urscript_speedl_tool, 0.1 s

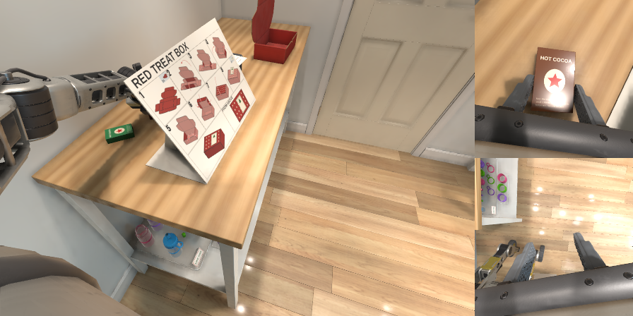R 316 176 137, 11 96 25, 99 -12 0, 60. L -276 467 665, -1 82 58, 100 0 2, 61. Base. Head 24 47. Camera 486, 0 73 68, 100 0 0

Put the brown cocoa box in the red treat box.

speedl(in_tool([0.000, 0.000, 0.000, 0.00, 0.00, 0.00]), a=5) # right
rq_move(115) # right
speedl(in_tool([0.000, 0.000, 0.000, 0.00, 0.00, 0.00]), a=5) # left
rq_move(121) # left
set_base([0.000, 0.000, 0.00])
set_head([0.00, 0.00])
